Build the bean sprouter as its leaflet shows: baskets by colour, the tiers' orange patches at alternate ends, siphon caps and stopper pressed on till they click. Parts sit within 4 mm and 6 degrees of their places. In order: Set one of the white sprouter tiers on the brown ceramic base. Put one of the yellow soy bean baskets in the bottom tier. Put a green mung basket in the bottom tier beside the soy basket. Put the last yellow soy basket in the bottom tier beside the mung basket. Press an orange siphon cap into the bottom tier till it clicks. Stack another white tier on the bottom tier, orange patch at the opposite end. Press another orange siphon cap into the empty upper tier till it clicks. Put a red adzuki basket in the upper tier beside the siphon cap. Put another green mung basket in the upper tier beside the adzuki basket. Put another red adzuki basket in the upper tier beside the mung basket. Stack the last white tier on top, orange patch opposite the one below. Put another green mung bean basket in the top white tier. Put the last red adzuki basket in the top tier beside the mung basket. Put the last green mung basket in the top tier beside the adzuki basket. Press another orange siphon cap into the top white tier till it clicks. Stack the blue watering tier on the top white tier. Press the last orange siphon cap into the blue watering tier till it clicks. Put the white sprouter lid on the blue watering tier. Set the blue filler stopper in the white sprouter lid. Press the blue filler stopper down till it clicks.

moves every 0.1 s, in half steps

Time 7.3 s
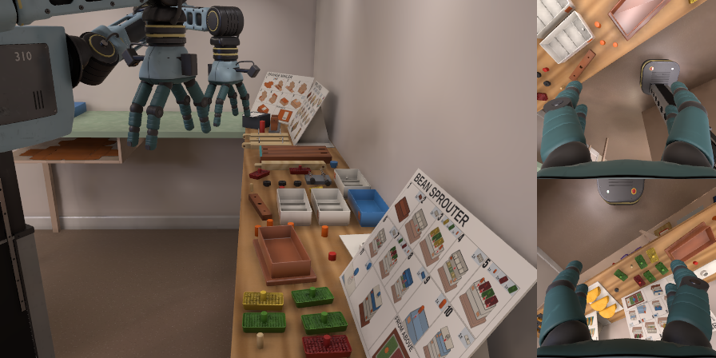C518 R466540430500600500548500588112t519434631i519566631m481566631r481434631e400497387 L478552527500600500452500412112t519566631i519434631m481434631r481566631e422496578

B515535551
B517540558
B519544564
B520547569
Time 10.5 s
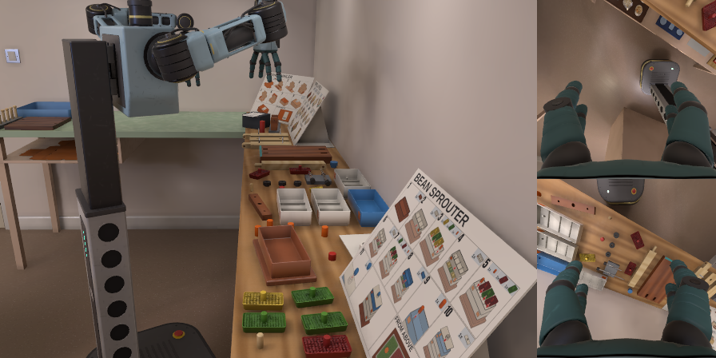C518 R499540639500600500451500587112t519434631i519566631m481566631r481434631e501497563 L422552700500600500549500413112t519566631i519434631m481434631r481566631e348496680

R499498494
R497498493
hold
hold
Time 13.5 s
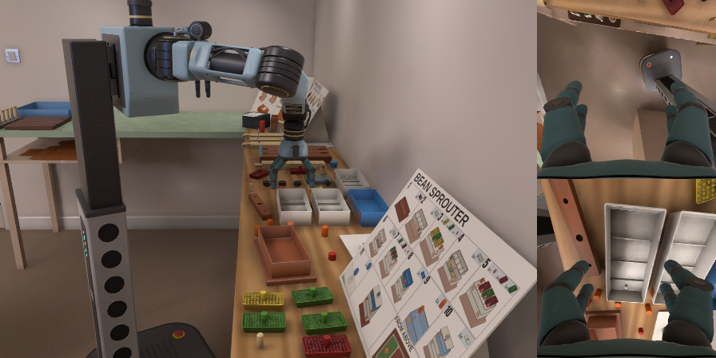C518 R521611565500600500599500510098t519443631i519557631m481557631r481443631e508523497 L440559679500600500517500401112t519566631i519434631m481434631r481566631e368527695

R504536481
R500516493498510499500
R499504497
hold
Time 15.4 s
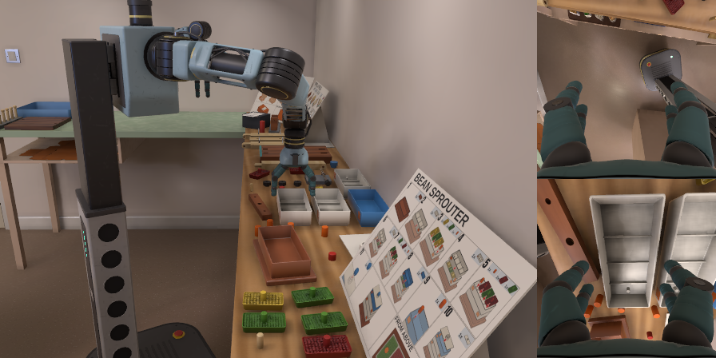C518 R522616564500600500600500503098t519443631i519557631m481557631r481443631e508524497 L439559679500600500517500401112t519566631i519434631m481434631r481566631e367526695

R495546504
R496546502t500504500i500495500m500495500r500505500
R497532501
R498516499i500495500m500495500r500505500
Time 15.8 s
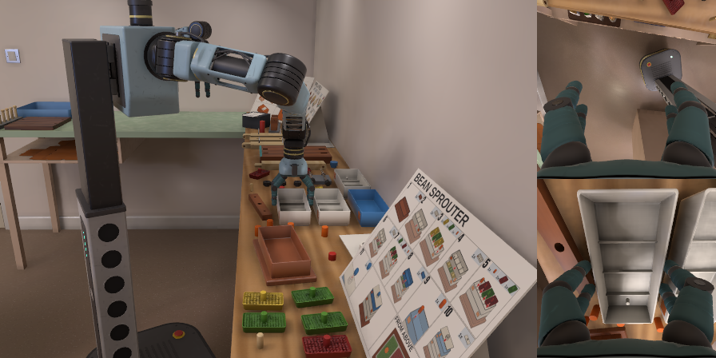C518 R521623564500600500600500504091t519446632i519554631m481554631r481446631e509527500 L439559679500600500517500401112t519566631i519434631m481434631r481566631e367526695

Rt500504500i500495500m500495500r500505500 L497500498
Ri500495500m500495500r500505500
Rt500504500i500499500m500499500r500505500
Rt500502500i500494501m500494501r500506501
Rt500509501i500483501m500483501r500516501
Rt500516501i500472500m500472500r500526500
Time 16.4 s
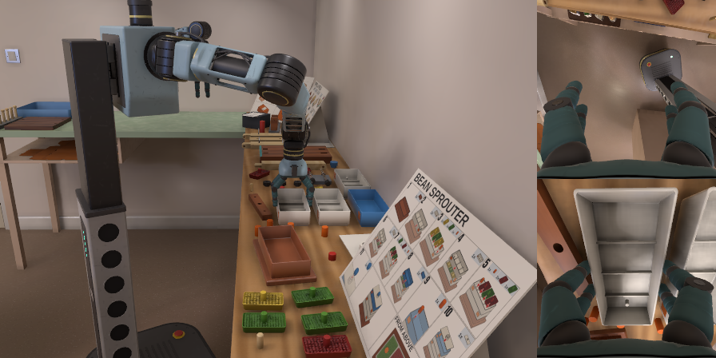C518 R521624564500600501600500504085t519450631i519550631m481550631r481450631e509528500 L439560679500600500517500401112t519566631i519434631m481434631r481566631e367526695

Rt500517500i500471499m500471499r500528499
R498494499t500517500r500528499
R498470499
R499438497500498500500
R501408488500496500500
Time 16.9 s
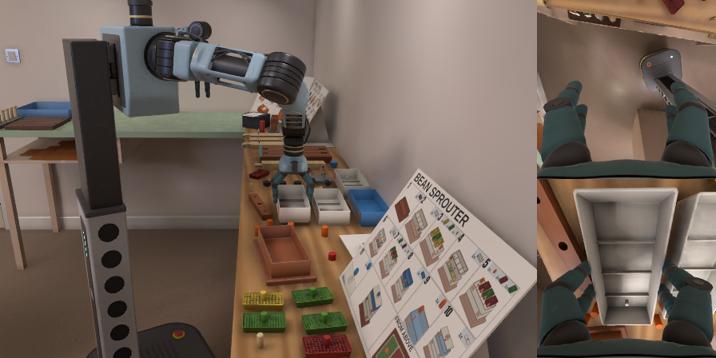C518 R521619564500600501600500504084t519450631i519550631m481550631r481450631e509526498 L439560679500600500517500401112t519566631i519434631m481434631r481566631e367526695

R501394474500494500500
R503404439500494500500
R508426404500492500500
R511456370499492502500
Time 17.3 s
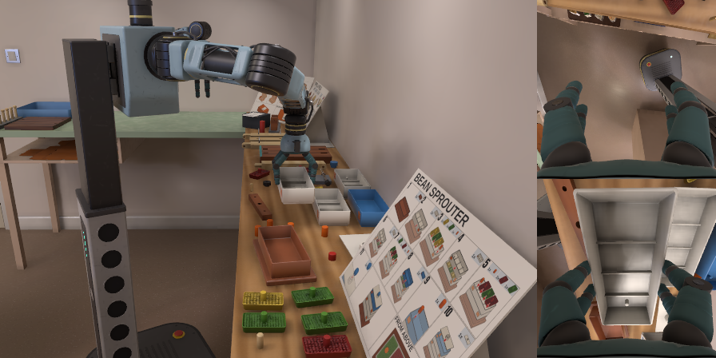C518 R522602555501600501600499508084t519450631i519550631m481550631r481450631e501521485 L439560679500600500517500401112t519566631i519434631m481434631r481566631e367526695

R512476351499492502500
R513488342497492501500
R513490339497492501500e385510427
R513492339497492501500e391514440
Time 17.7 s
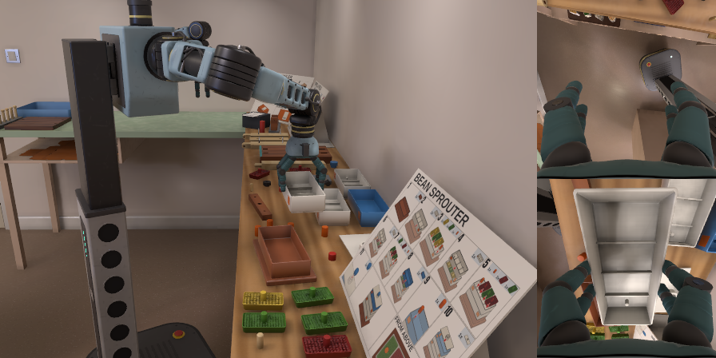C518 R526599529500600501599499514084t519450631i519550631m481550631r481450631e483521468 L439559679500600500517500401112t519566631i519434631m481434631r481566631e367526695

R511494345497494501500
R510502364497494501500
R508512389
R504528423497496501500
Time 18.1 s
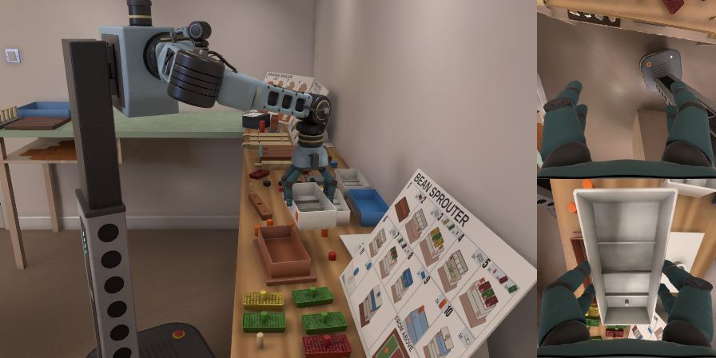C518 R528599505500600501598500517084t519450631i519550631m481550631r481450631e468523462 L439559679500600500517500401112t519566631i519434631m481434631r481566631e368527695

R501542452498496499500
R500534476
hold
hold
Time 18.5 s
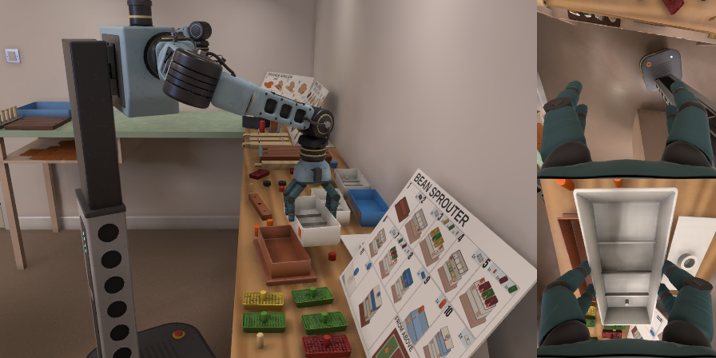C518 R529605498500600501598500519084t519450631i519550631m481550631r481450631e467523461 L439559679500600500517500401112t519566631i519434631m481434631r481566631e368527695

hold
hold
hold
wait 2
R480502494
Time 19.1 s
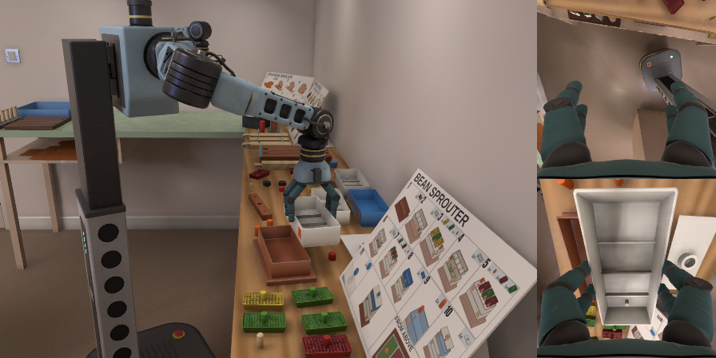C518 R529605498500600501598499519084t519450631i519550631m481550631r481450631e467523461 L439559679500600500517500401112t519566631i519434631m481434631r481566631e368527695

R461504486e462506491
R438508474499502502500e439508487
R425510468e429502488
R427510469e434494491
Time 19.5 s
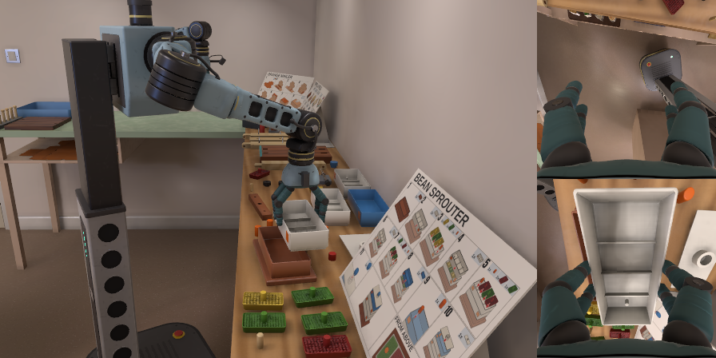C518 R520607494500600500598500518084t519450631i519550631m481550631r481450631e458524459 L439559679500600500517500401112t519566631i519434631m481434631r481566631e367526695

R442508475e447496496
R466504486
hold
hold
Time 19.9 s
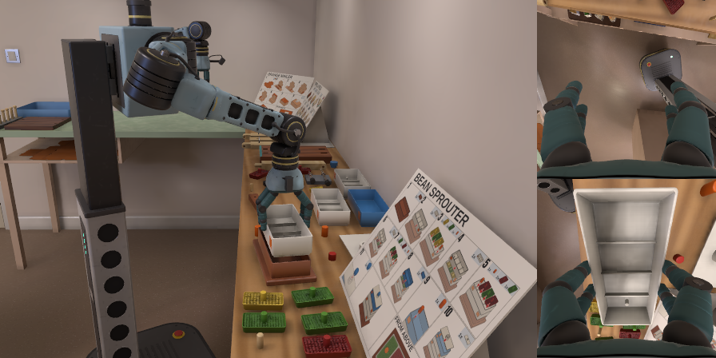C518 R513608491500600500598500518084t519450631i519550631m481550631r481450631e450523459 L439559679500600500517500401112t519566631i519434631m481434631r481566631e368527695

hold
hold
hold
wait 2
R498506499
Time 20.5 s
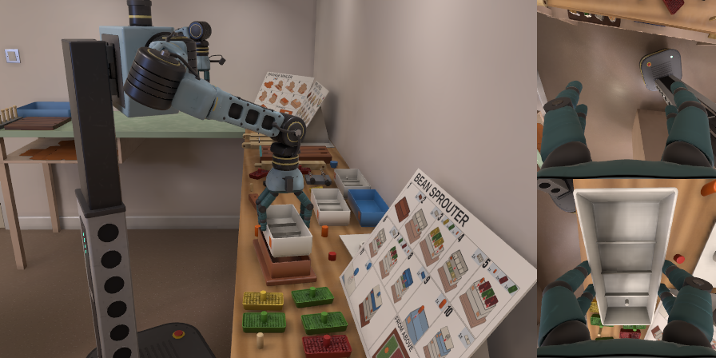C518 R513608491500600500598500518084t519450631i519550631m481550631r481450631e450523459 L439559679500600500517500401112t519566631i519434631m481434631r481566631e368527695

R497516498
R497522498
R497522498
hold
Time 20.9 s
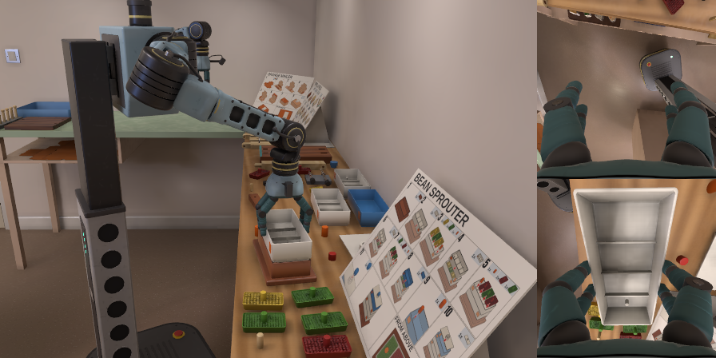C518 R512611491500600500598500518084t519450631i519550631m481550631r481450631e452523459 L439559679500600500517500401112t519566631i519434631m481434631r481566631e368527695

hold
hold
hold
R498500499
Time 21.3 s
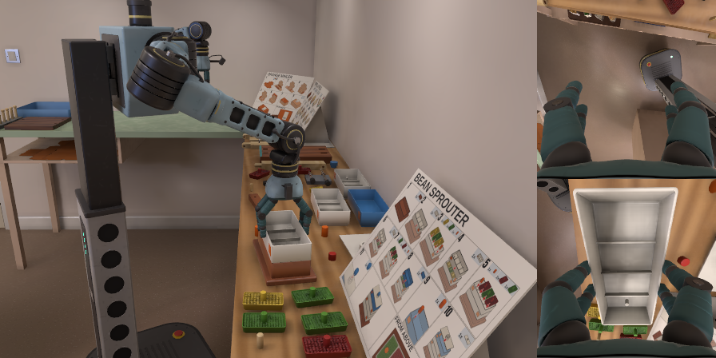C518 R512612491500600500598500518084t519450631i519550631m481550631r481450631e452523459 L439559679500600500517500401112t519566631i519434631m481434631r481566631e368527695

Rt500513501i500479500m500479500r500521500
Rt500504501i500493501m500493501r500507501
R498498499t500499500i500501500m500501500r500499500
Rt500497500i500503500m500503500r500497500
Rt500495500i500505500m500505500r500495500
Rt500492500i500508500m500508500r500492500
R497494501t500494500i500506500m500506500
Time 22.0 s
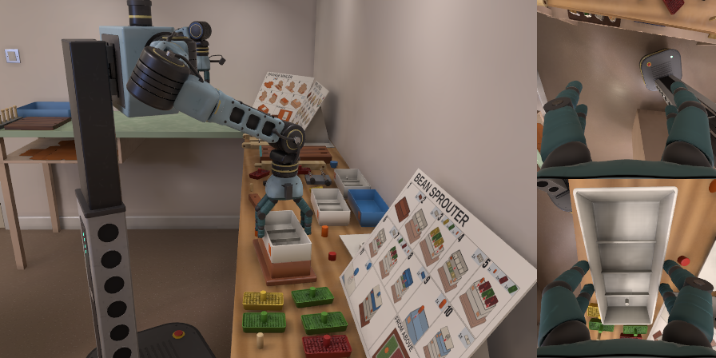C518 R512612491500600500598500518099t519442631i519557631m481557631r481443631e452523459 L439559679500600500517500401112t519566631i519434631m481434631r481566631e368527695

R499472502r500496500
R496446495r500499500
R491436467500504500500e448496498
R481442432500506500500t500505500i500494500m500494500r500506500e434494501
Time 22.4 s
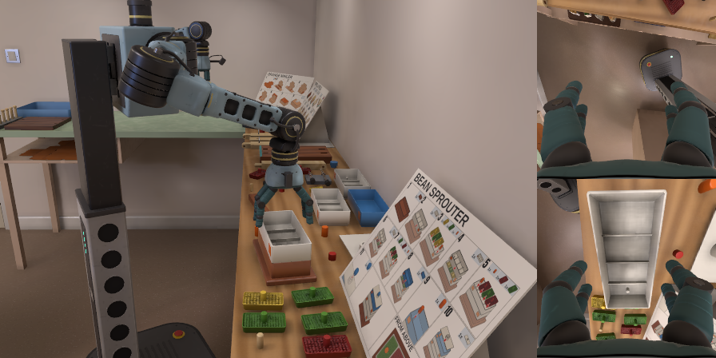C518 R512603488500600500599500517103t519441631i519559631m481559631r481441631e448522458 L439560679500600500517500401112t519566631i519434631m481434631r481566631e368527695

R472464396500510500500t500511500i500488500m500488500r500512500e426498505
R464486369500512500500t500511500r500512500e427496508
R462500353500512500500t500511500i500489500m500489500r500511500e443500509
R462508350499514502500t500511500i500489500m500489500r500511500
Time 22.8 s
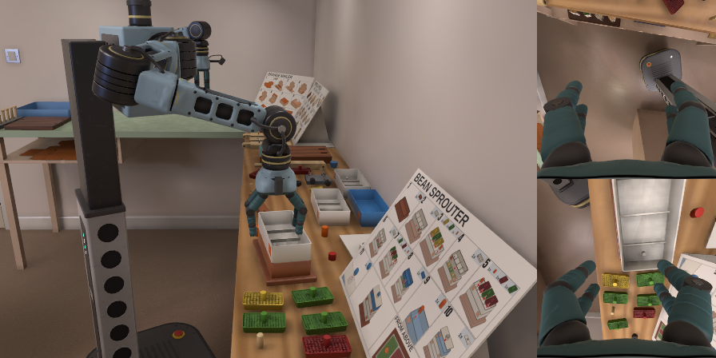C518 R506601465500600501599500511077t519454631i519547631m481547631r481453631e435522459 L439559679500600500517500401112t519566631i519434631m481434631r481566631e368527695

R462514353497514501500t500511500i500488500m500488500r500511500
R464524364497514501500t500511500i500489500m500489500r500511500
R473554402497512501500t500511500i500489500m500489500r500511500e502522501
R483584443498512499500t500512500i500488500m500488500r500512500
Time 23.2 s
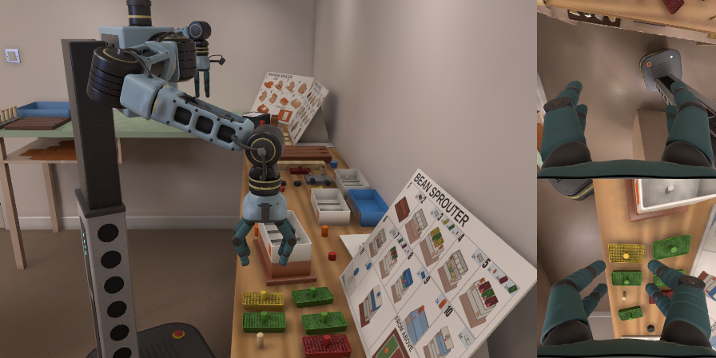C518 R501607444500600501600500502051t519467632i519534631m481534631r481466631e432523460 L439559679500600500517500401112t519566631i519434631m481434631r481566631e368527695

R493594476498510499500t500512500i500488500m500488500r500512500
R497582491497508501500t500512500i500488500m500488500r500512500
R498552499t500506500i500494500m500494500r500506500
Rt500505500i500494500m500494500r500506500
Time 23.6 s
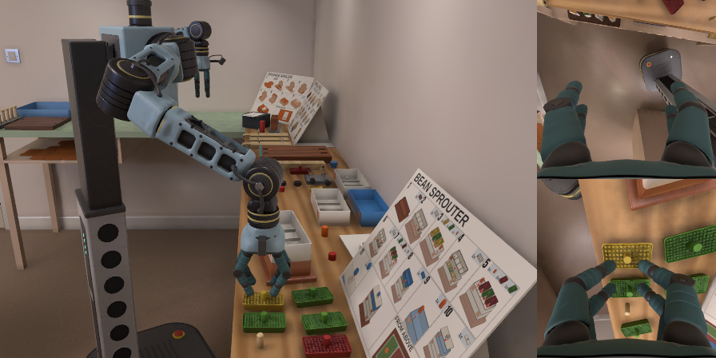C518 R501620442499600501600501498028t519479632i519523631m481523631r481477631e437528460 L439559679500600500517500401112t519566631i519434631m481434631r481566631e368527695

Rt500503499i500496499m500496499r500504499
Rt500508497i500488496m500488496r500512496
Rt500501500i500498500m500498500r500502500
hold
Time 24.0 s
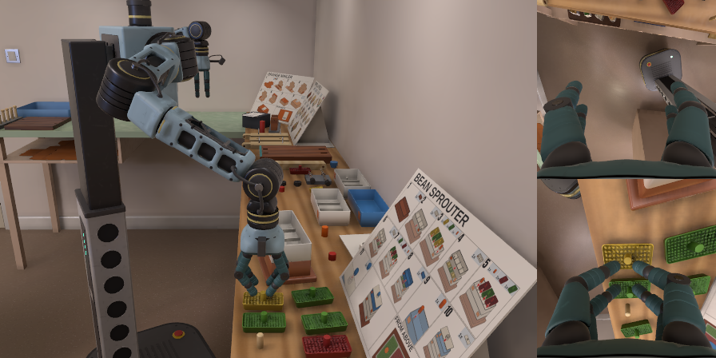C518 R501621442500600500600500498016t519484630i519516630m481516630r481484630e437528460 L439559679500600500517500401112t519566631i519434631m481434631r481566631e368527695

hold
hold
Rt500499500
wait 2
R498512499
R501526498
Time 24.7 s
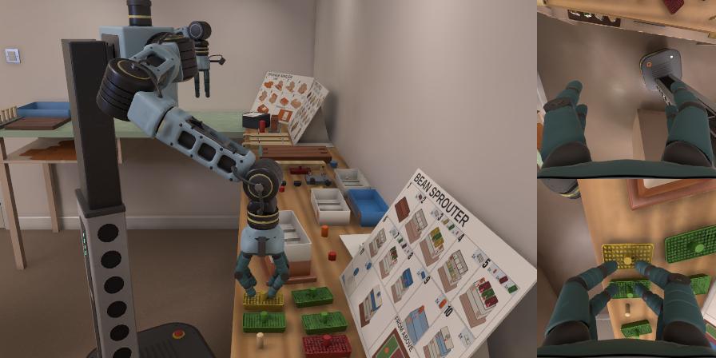C518 R501621442500600500600500498021t519481631i519519631m481519631r481481631e437528460 L439559679500600500517500401112t519566631i519434631m481434631r481566631e368527695

R501534498501498498500
R501532498t500505500i500495500m500495500r500505500
R499520497
R498508499498500499500t500505500i500494500m500494500r500505500
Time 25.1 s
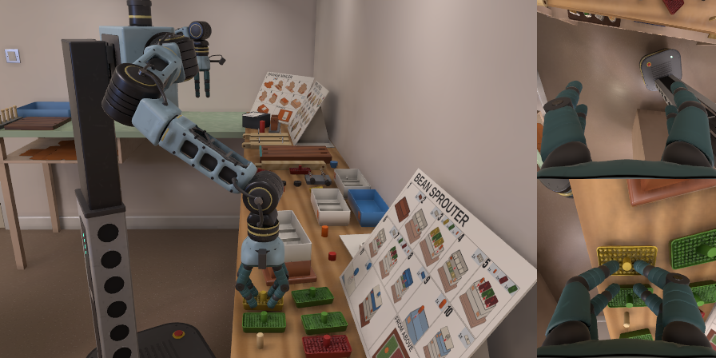C518 R501627441500600501600500499016t519484631i519516631m481516631r481484631e439531460 L439559679500600500517500401112t519566631i519434631m481434631r481566631e368527695

Rt500506500i500494500m500494500r500506500
R499500502t500506500i500494500m500495500r500505500
Rt500501500i500499500m500495500r500505500
Rm500494500r500506500
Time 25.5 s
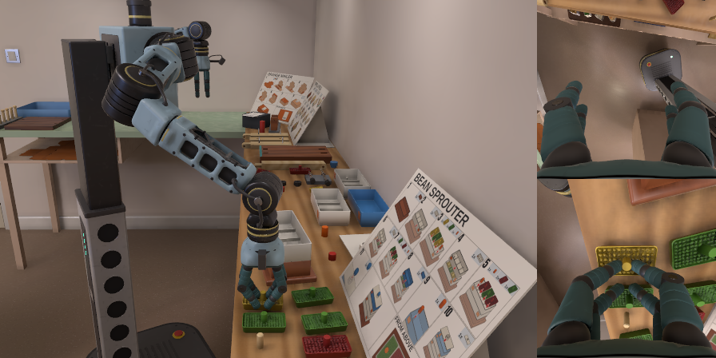C518 R501627441501600500600499499009t519488632i519513632m481511631r481489631e439531460 L439559679500600500517500401112t519566631i519434631m481434631r481566631e368527695

Rm500494500r500505500
Rt500502499i500497499m500497500
Rt500506498i500492497m500496497r500504497
R499494502m500496497r500505497
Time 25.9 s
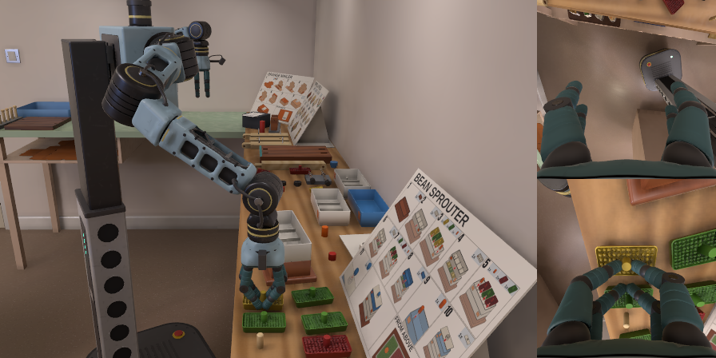C518 R501627441501600500600499499008t519488631i519513632m481506631r481493631e439531460 L439559679500600500517500401112t519566631i519434631m481434631r481566631e368527695

R499472502500498500500t500506498i500491497m500495497
R498446499500496500500e481482499
R498416499500496500500r500505498e467472502
R497396501500494500500t500506498i500490497m500494498r500506498e464466502
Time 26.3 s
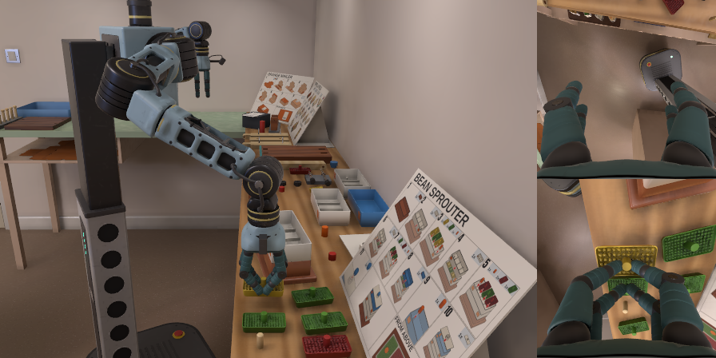C518 R501617441501600500600499501008t519488631i519512632m481506630r481493630e436528460 L439559679500600501517500401112t519566631i519434631m481434631r481566631e368527695

R498386503500494500500t500507498i500489496m500493497r500507497e463462504
R499386512500492500500t500508497i500488495m500492496r500508496
R504398537502492501500i500487495m500491496r500509496
R508414566502492501500
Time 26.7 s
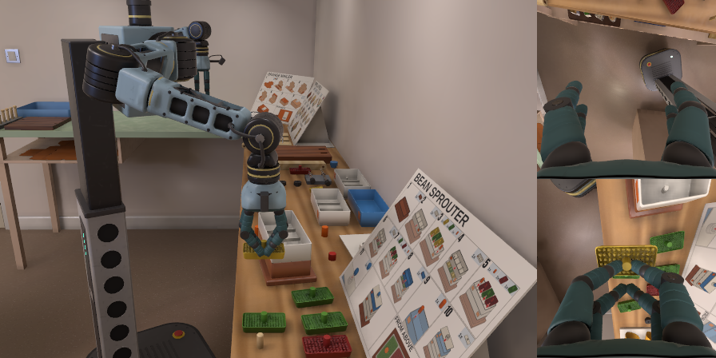C518 R502597445501600500600499505007t519489631i519512632m481506630r481494630e430521460 L439559679500600501517501401112t519566631i519434631m481434631r481566631e368527695

R514448599502492501500
R518478626502492501500e504492498
R521502643502492501500e522502493
R522510648502492501500e538504490
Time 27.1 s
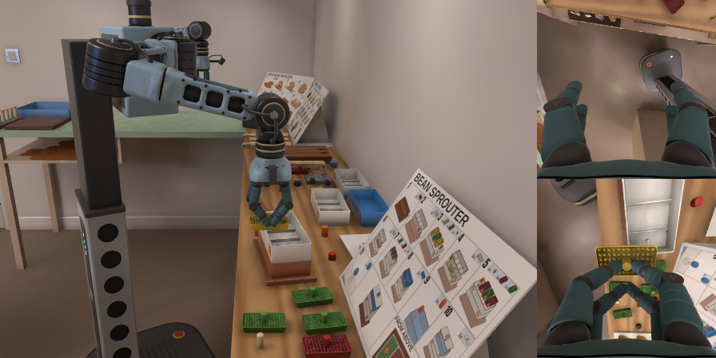C518 R505594467501600499599499510007t519489631i519512632m481506630r481494630e430519460 L439559679500600501517500401112t519566631i519434631m481434631r481566631e368527695

R522514648502492501500e550506491
R521514647502490501500e566512489
R519514639503492499500
R516514625503492499500
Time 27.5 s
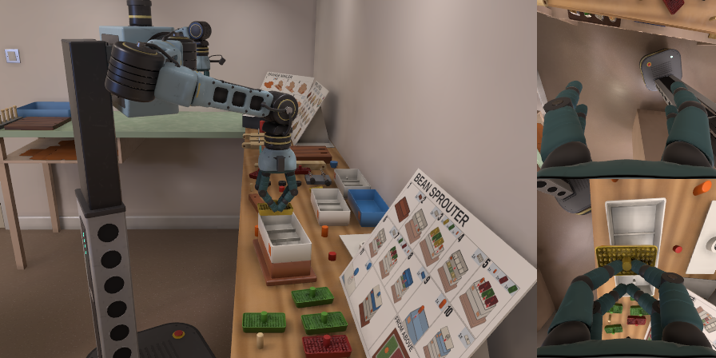C518 R509596492500600499599500515007t519489631i519512632m481506630r481494630e441520459 L439559679500600501517500401112t519566631i519434631m481434631r481566631e368527695

R511524594503494499500
R506530562
R502524533503496499500
hold
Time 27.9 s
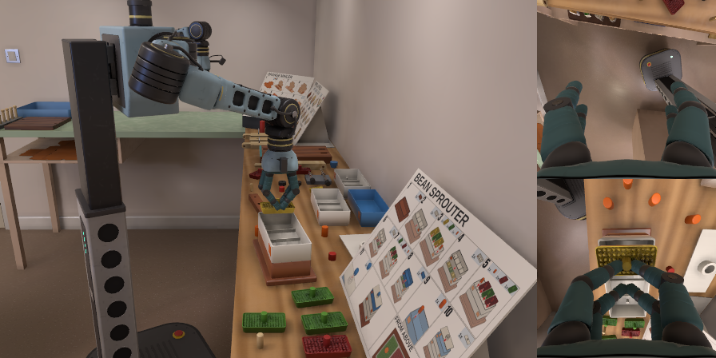C518 R510601503500600500598500518007t519489631i519512632m481506630r481494630e452520459 L439560679500600500517500401112t519566631i519434631m481434631r481566631e368527695

R498502503
hold
hold
hold
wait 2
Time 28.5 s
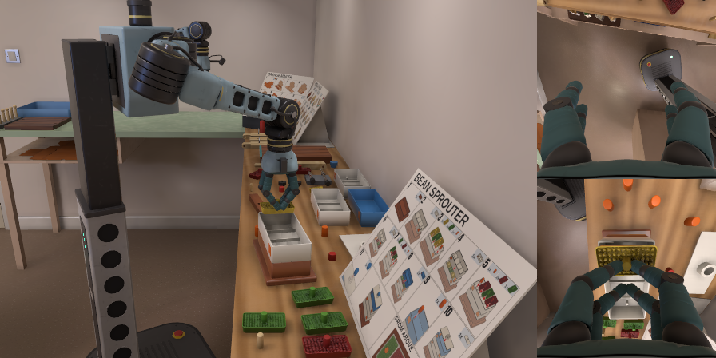C518 R510601503500600500598500518007t519489631i519512632m481506630r481494630e452521459 L439559679500600500517500401112t519566631i519434631m481434631r481566631e368527695

R498522499500502500500
R498544499
R498554499499502502500
R498548499e524510504
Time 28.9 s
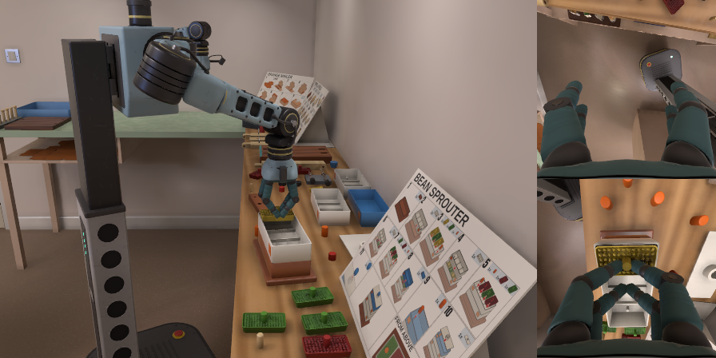C518 R510607503500600500598500517007t519489631i519512632m481506630r481494630e456520459 L439559679500600500517500401112t519566631i519434631m481434631r481566631e368527695

R498538499e518508502
R498528499
R496516499
hold
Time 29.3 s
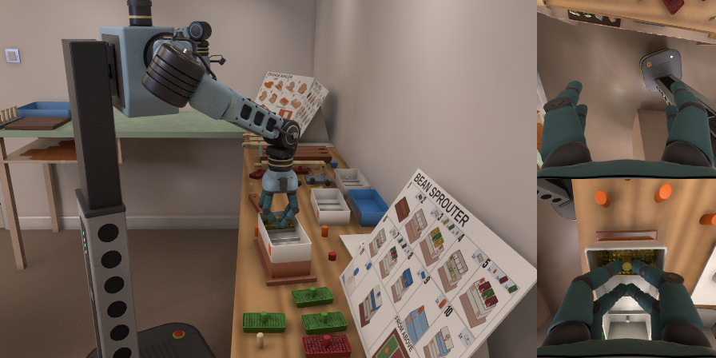C518 R510613503499600500599501517007t519489631i519512632m481506630r481494630e459522459 L439559679500600500517500401112t519566631i519434631m481434631r481566631e368527695

hold
R498500499
hold
Rt500506498i500490496m500493497r500506497
Rt500502499i500497499m500498499r500502499
R500498500t500499500i500501500m500501500r500499500
Rt500497500i500503500m500503500r500497500
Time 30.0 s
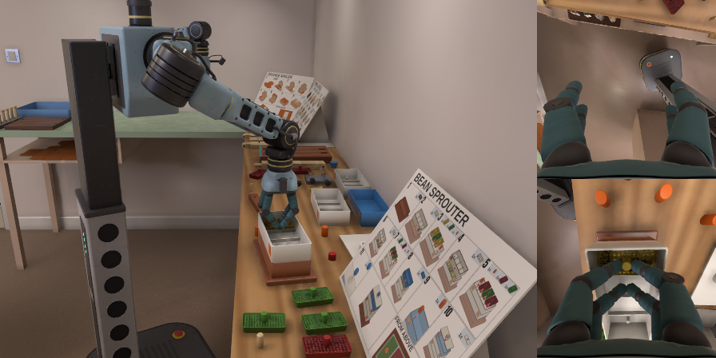C518 R510613503500600500598500517010t519487632i519513632m481507631r481493631e459521459 L439559679500600500517500401112t519566631i519434631m481434631r481566631e368527695

Rt500495500i500505500m500505500r500495500
Rt500491499i500509499m500511500r500490500
R498494499t500494499i500505499r500490500
R497474498t500497499
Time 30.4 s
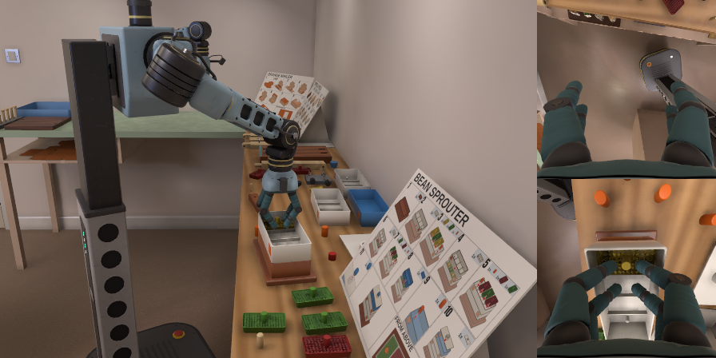C518 R510612503500600500598500517024t519480631i519520631m481516631r481484631e459521459 L439559679500600500517500401112t519566631i519434631m481434631r481566631e368527695

R500452490t500501500m500504500
R510444461498500499500i500499500
R519448426e452498496
R529460394500498500500e458500498
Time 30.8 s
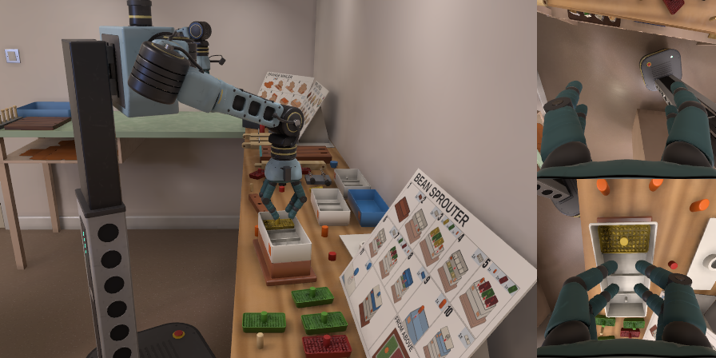C518 R513603495500600500598500517022t519481631i519519631m481519631r481481631e452520459 L439560679500600500517500401112t519566631i519434631m481434631r481566631e368527695

R534468376500496500500e467502499
R538474366e481500499
R539476365498496499500e493502500
R538480366e507502500
